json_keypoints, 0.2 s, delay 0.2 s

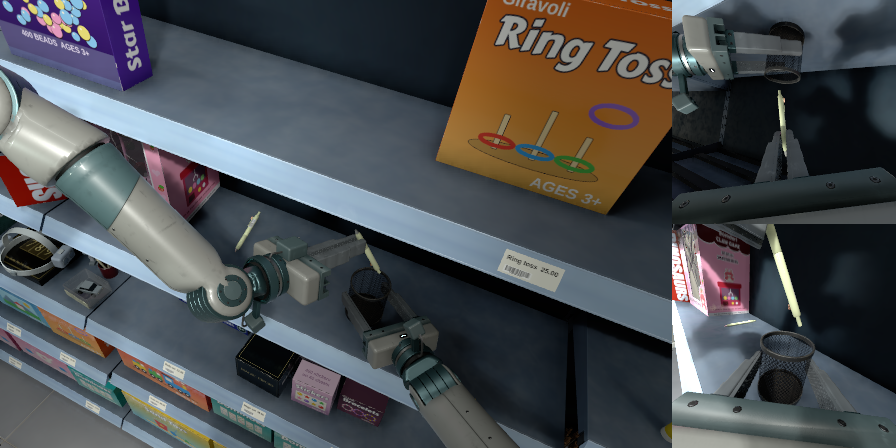R 710 -293 53, 68 68 -26, 71 -71 0, 79. L 667 -259 224, 88 -43 -22, 37 89 -25, 9. Camera 171 -382 752, 69 23 -69, 40 -91 11
{"right": {"points": [628.2, -374.7, 83.8, 675.3, -257.9, 52.5, 745.1, -327.9, 52.5]}, "left": {"points": [561.5, -207.6, 250.6, 672.0, -246.1, 220.5, 661.3, -271.8, 227.6]}}

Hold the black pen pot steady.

{"right": {"points": [628.1, -374.3, 82.6, 678.0, -260.3, 51.4, 742.2, -324.6, 51.2]}, "left": {"points": [573.9, -210.8, 222.9, 679.4, -253.8, 183.7, 671.9, -271.9, 188.7]}}
